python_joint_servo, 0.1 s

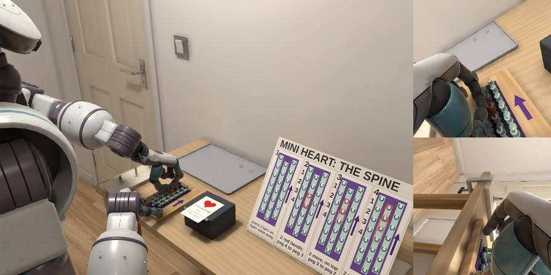R joints 25 14 -50 127 13 -53 -62, 463 191 29, 76 20 -62, -21 98 7, 43, tips 13 15 151, 21 103 153, 8 55 93. L joints 71 65 -77 133 21 -75 87, 561 233 42, 4 -4 -100, -98 -19 -3, 0, tips 25 -49 133, 31 -63 135, 9 -56 78. Torso joints 476. Camera 20 -893 832, 48 76 -44, 83 -55 -5
right.servo_j([0.444, 0.252, -0.881, 2.211, 0.225, -0.930, -1.090])
right.gripper.move(0.043)
right.move_thumb(0.013, 0.015, 0.151)
right.move_index(0.021, 0.103, 0.153)
right.move_middle(0.008, 0.055, 0.093)
left.servo_j([1.248, 1.141, -1.349, 2.313, 0.370, -1.301, 1.521])
left.gripper.move(0.000)
left.move_thumb(0.025, -0.049, 0.133)
left.move_index(0.031, -0.063, 0.135)
left.move_middle(0.009, -0.056, 0.078)
torso.move(0.476)

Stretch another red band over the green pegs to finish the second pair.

right.servo_j([0.448, 0.248, -0.883, 2.189, 0.228, -0.944, -1.089])
right.gripper.move(0.040)
right.move_thumb(0.025, 0.016, 0.153)
right.move_index(0.026, 0.099, 0.153)
right.move_middle(0.009, 0.055, 0.093)
left.servo_j([1.247, 1.131, -1.344, 2.305, 0.372, -1.322, 1.536])
left.move_thumb(0.025, -0.052, 0.131)
left.move_index(0.029, -0.062, 0.133)
left.move_middle(0.009, -0.054, 0.084)
torso.move(0.475)
